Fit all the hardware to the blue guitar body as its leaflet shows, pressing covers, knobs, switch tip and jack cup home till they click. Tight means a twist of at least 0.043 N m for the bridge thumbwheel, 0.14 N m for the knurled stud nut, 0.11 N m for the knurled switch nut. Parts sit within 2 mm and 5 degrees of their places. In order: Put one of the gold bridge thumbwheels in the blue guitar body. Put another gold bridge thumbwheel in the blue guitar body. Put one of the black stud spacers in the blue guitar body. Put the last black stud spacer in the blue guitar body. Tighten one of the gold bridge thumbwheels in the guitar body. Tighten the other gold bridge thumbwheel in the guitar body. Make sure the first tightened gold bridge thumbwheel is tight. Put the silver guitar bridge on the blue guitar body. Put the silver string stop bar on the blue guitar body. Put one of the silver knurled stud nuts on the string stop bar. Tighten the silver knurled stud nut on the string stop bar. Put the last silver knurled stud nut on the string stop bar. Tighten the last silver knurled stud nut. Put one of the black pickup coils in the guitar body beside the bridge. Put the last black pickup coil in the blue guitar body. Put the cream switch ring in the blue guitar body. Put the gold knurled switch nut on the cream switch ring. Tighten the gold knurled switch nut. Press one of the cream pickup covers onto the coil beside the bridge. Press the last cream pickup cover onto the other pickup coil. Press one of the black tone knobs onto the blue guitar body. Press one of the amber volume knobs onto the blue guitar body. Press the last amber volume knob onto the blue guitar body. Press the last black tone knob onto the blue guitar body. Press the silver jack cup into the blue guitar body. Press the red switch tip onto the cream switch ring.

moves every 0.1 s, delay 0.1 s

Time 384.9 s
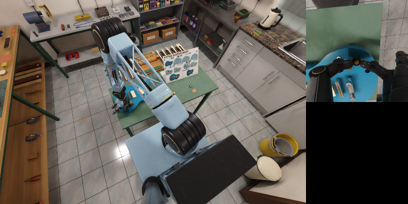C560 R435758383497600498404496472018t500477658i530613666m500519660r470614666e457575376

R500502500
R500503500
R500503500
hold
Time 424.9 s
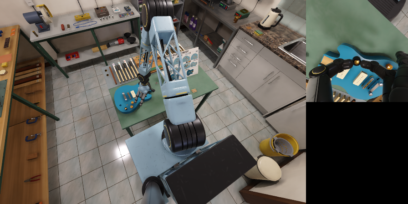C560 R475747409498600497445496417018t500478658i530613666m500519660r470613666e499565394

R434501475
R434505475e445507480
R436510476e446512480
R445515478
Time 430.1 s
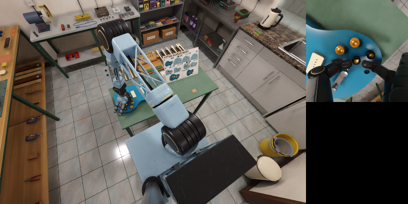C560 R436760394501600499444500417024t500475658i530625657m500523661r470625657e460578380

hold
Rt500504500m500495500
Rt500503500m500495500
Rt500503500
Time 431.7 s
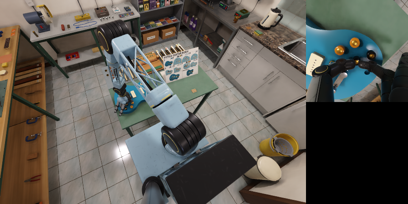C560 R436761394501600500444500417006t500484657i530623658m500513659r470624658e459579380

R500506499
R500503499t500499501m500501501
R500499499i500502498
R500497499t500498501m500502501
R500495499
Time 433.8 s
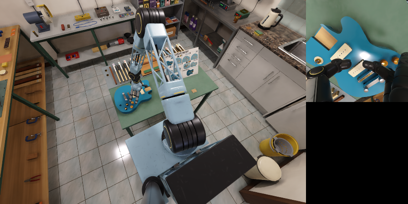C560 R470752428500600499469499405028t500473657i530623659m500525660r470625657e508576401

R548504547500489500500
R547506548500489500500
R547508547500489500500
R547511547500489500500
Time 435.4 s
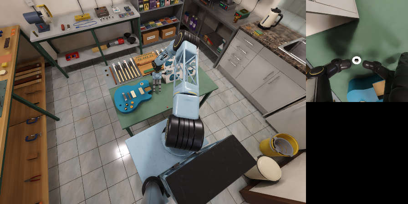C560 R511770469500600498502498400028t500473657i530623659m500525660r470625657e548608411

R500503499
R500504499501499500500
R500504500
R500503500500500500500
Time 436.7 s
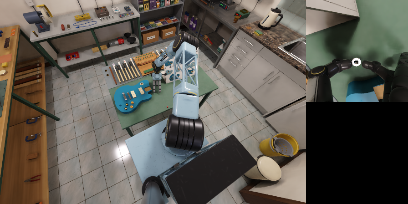C560 R511772469500600498503498400020t500477657i530622659m500521660r470625657e548610411

Rm500495500
Rt500499500i500502498m500498499r500499501
Ri500499500r500497503
Rt500501499i500498501m500496498r500495504
Ri500499501m500497499r500495504
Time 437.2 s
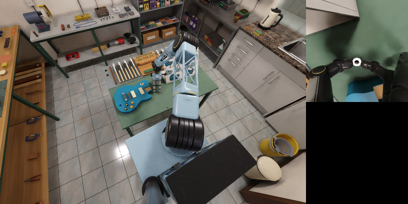C560 R511772469500600498503498400019t500477658i530619662m500520660r470623658e548610411

Ri500501499
Rr500495504
R500499500i500501499r500494504
R500494500i500498501
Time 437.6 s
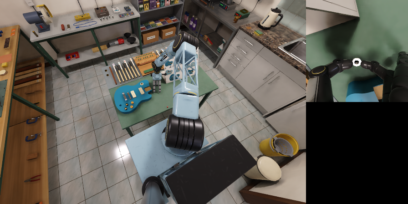C560 R511772469500600498503498400019t500477658i530618663m500520660r470618663e548610411

R499487499i500496503r500497502
R496475496500499500500
R490466491i500497502
R477463481500497500500
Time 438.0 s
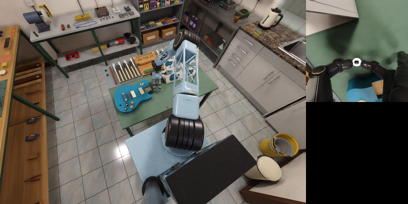C560 R510765468500600498503498400019t500477658i530615665m500520660r470613666e547602410

R463467469500495500500
R453474461500494500500
R449479458499494499500
R447485457499494499500
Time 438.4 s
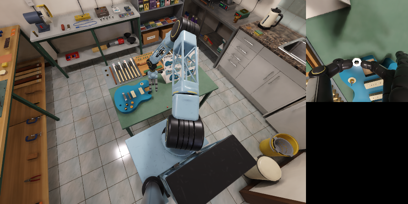C560 R495753455500600499510499400019t500477658i530613666m500520660r470613666e536586407

R447488457499494500500
R447491456499494500500
R448493456499494500500
R446495455499493500500
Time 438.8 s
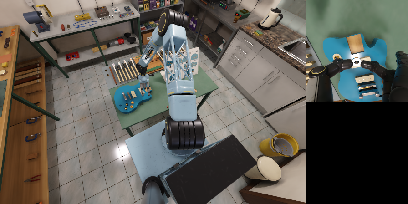C560 R473748437501600499518499402019t500477658i530613666m500520660r470613666e517578404

R446497455499493500500
R447499456500493500500
R448501456500494500500
R447504455499494500500
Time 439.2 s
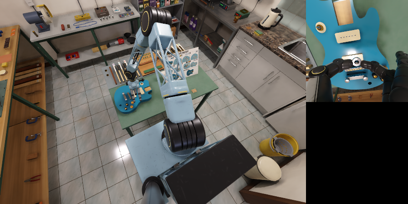C560 R452748419501600499528499404019t500477658i530613666m500520660r470613666e496575398

R447506456499494500500
R449511457499493500500
R451515459500494500500
R460521467500495501500
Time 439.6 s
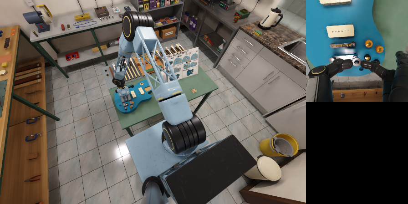C560 R431751401501600498536497407019t500477658i530613666m500520660r470613666e477578391

R471523476500497501500
R486521487500498500500
R495515496
R500509500
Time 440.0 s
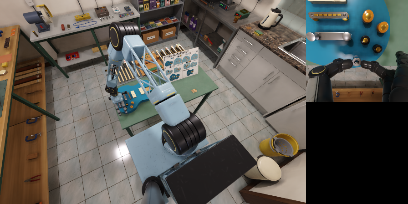C560 R420760393502600498540498408019t500477658i530613666m500520660r470613666e467585388

hold
hold
hold
hold
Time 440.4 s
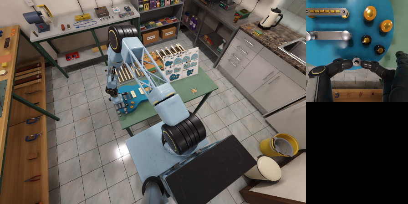C560 R420761393501600498540498408019t500477658i530613666m500520660r470613666e467586388

R500500501500500501500
hold
R500501501
hold
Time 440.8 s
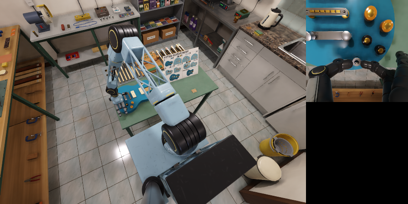C560 R420761393500600498540498408019t500477658i530613666m500520660r470613666e467586388

R500501500
R500501500
R500502500
R500502500
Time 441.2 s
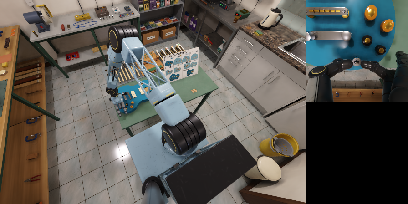C560 R420762393500600498540498408019t500477658i530613666m500520660r470613666e467587389

hold
R500501500
R500503500
R500505500
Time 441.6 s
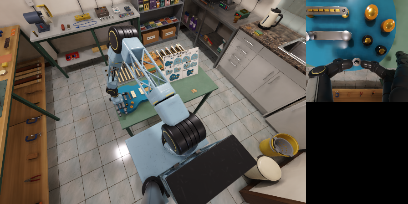C560 R420763393500600498540498408019t500477658i530613666m500520660r470613666e467588389

R500504500
R500503500
hold
hold
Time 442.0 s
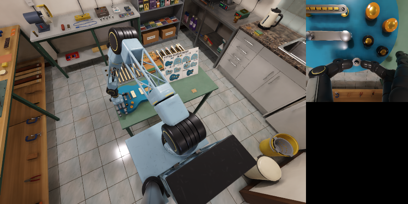C560 R420764393500600498540498408019t500477658i530613666m500520660r470613666e466589389

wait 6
Rm500499500
Rt500501500
Rt500499500m500501500
hold
Rt500498500m500502500
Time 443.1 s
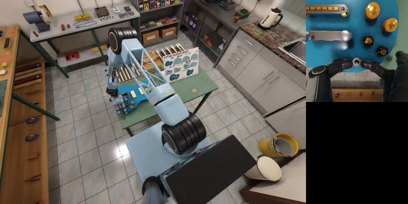C560 R420764393500600498540498408019t500477658i530613666m500520660r470613666e466589389

Rt500497500i500504497m500504500r500504497
Rt500498500i500508494m500503500r500507495
Ri500509493r500509493
R500499499i500507494r500507494
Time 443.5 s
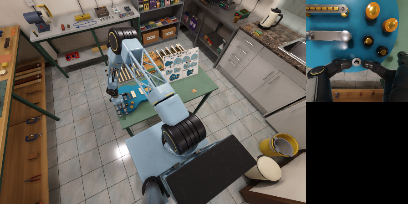C560 R420764393500600498540498408025t500474658i530619661m500523660r470619661e466589389

R501497499501500500500i500505496r500505496
R501495499t500503500m500498500r500503497
R501496499501500500500t500502500
R501498500t500505498i500498502m500492497r500498502
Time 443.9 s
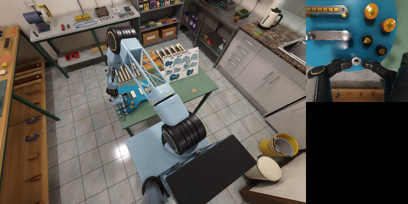C560 R420763393500600499540499408023t500476658i530625657m500522660r470622659e465587387

Rt500501500i500500499m500498500r500502498
R500500500t500503500m500497500r500504496
Rt500505498i500499501m500492497r500502498
Rt500500501i500503497m500499501r500503497
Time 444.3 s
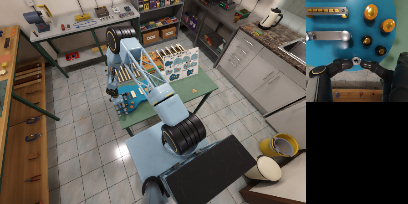C560 R420763393500600499540499408015t500479657i530621661m500517659r470621661e465587387

Rt500501500m500498500
Rt500500501i500504496m500504502r500505496
R500501500i500505496
R500503500i500503497
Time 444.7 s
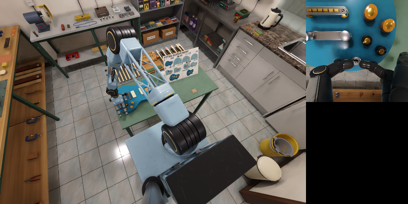C560 R420763393500600499540499408014t500480658i530622660m500517660r470623658e465587387

R500505500i500504497
R500505500i500501499
R501505500
R501507500
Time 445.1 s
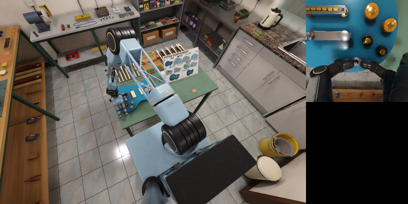C560 R420764393500600500540499408015t500480657i530624658m500518659r470625657e464588387

R501508500t500500501i500502498
R501510499i500501499m500498500r500499501
R501511499500500500500t500503499i500499501m500493498r500495504
R501512499t500507498i500495504m500488496r500493506
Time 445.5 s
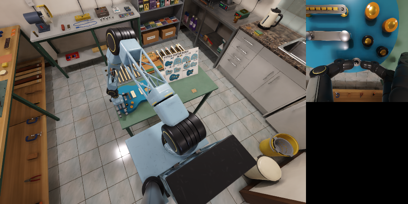C560 R420765393500600500540500408013t500480655i530622660m500517657r470624658e463588387

R501511499t500510497i500492506m500484494r500493506
R501508499t500509498i500493506m500486495r500494505
R501502498t500504500i500499501m500495499r500499501
R503494495t500497504i500506495m500509505r500505496
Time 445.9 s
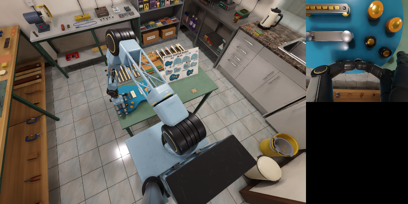C560 R420765394500600500540500408000t500485653i530615665m500505653r470616664e464589387

R502492496t500493505i500509493m500514507r500508493
R500493499t500493504i500508493m500513506
R500497500m500508503
Rr500504496
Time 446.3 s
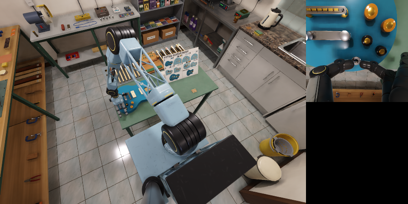C560 R420763393500600500540500408016t500479657i530624658m500519660r470622660e465587387

R500499500
hold
R500498500
R501494500
R501488499
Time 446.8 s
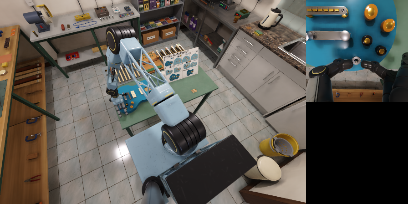C560 R420762393500600500540500408019t500478658i530624657m500520660r470622660e465586387

R500485500
R500486500
R500492500
R500497500
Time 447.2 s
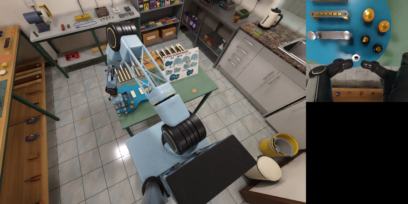C560 R421757393500600500540500408019t500478658i530624657m500520660r470622660e467581386

hold
hold
Rt500499501m500501501
Rt500490509m500510508
Rt500471519m500532519
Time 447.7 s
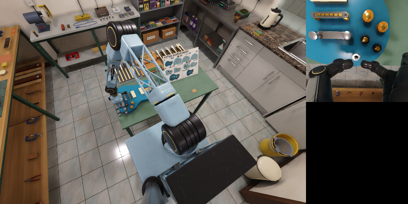C560 R420757393500600500540500408023t500476660i530624657m500522662r470622660e467581387

Rt500446520m500552519
Rt500441510m500558509
Rt500458501
Rt500478497m500521497
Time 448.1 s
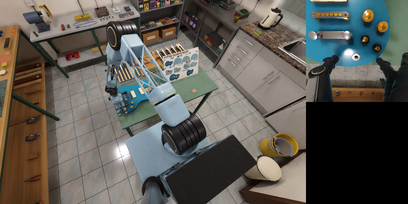C560 R420757393500600500540500408142t500418679i530624657m500584680r470622660e467581387

Rt500489497m500507498
hold
R500499500
R500497500
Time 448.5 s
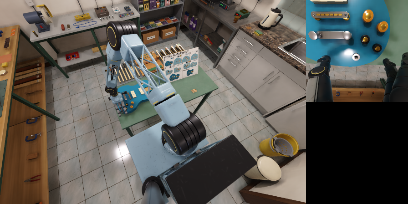C560 R420757393500600500540500408152t500408676i530624657m500590678r470622660e467581387

R501493499t500502500m500498500r500503497
R505488499500501500500t500506500m500494500
R511485500500503500500t500509500m500492500
R522486500500505500500t500510499m500490499
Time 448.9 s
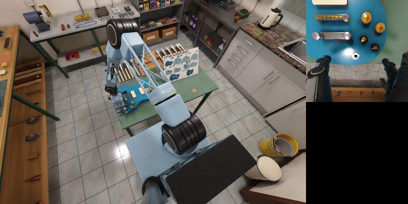C560 R422752393500600500538500408148t500413677i530624657m500584679r470621660e469577386

R532488501499507500500t500510499m500490499e510480500
R542491500499509500500t500508499m500490499e512480501
R546493501500510500500t500507500m500490500
R550498499500511499500t500506500m500490500
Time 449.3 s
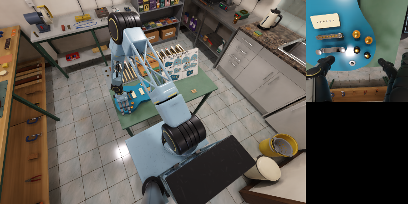C560 R438750393500600499527500404124t500424676i530624657m500572678r470621660e472571385

R549498500499511499500t500507500m500489501
R550500500499511499500t500507499m500488500
R551500501499511500500t500508499m500488500
R550500500500511500500t500508500m500489500
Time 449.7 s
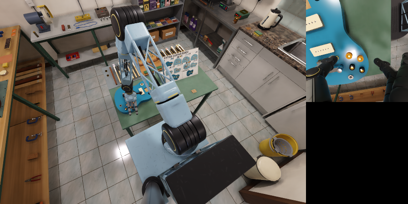C560 R458750393500600499512499401103t500432676i530624657m500558678r470621660e476567385

R550500500500511499500t500508500m500489500
R550500500499510499500t500509500m500489500
R551500501499511500500t500509500m500488500
R551500501500511500500t500510500m500488500
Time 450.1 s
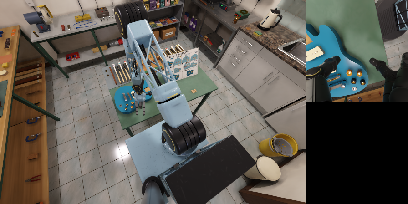C560 R479750393500600498496498400081t500441676i530624657m500545678r470621660e482565387

R550501499500511500500t500509500m500488500
R548501499500511499500t500509500m500488500
R550502501499511499500t500510500m500488500
R550503500499511500500t500511500m500488500
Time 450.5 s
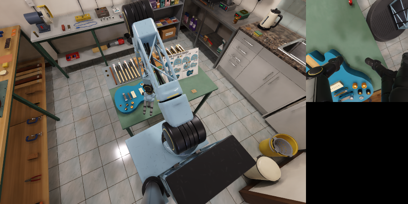C560 R499750393500600498480498402056t500451676i530624657m500531678r470621660e489566391

R551505500500511500500t500512500m500495500
R549507500500511500500t500512500m500495500e531509515
R548508500500510500500t500512500m500496500e537510516
R549511500500510500500t500512500e538513516
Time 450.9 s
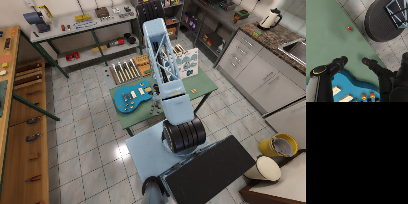C560 R519753393499600498466498406036t500464676i530624657m500523678r470621660e503569397

R547514500499510500500t500512500m500498500e534516515
R540516500499509500500t500504499i500499500m500493498r500503497e530519514
R532518500500507500500t500511496i500495504m500481492r500500499e522521512
R521520500501505499500t500502500i500501499m500501500r500504496e510523510
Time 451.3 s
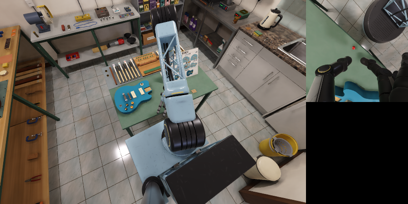C560 R535760393498600497454497411017t500474675i530622658m500514676r470620662e516577403

R510520500t500502500i500502499m500501501r500505496e501522508
R502515501t500500502i500503498m500511504r500505496e495516505
R501509500500500500500r500505496e494511503
R500503500e495505501
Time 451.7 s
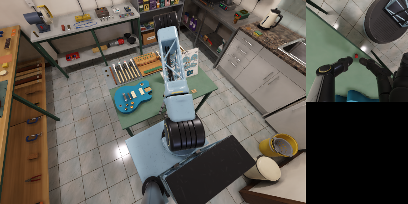C560 R538766393499600498452497412019t500476676i530625657m500519677r470623659e517583405

Rr500502498e497502500
hold
R500500500
hold
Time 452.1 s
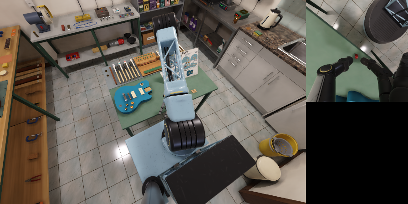C560 R538766393499600498452497412020t500477676i530625657m500520678r470623659e516584406

R500502499r500503497
R499504499
R499505500
R500505500
R501505500
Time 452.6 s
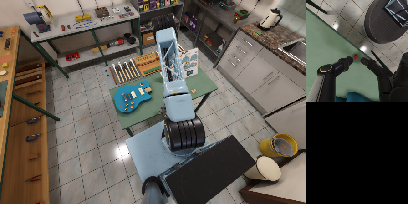C560 R538768393499600498452497412020t500477676i530625657m500520678r470623659e515586406

R500505500
R500505500
R500506500
R500506500
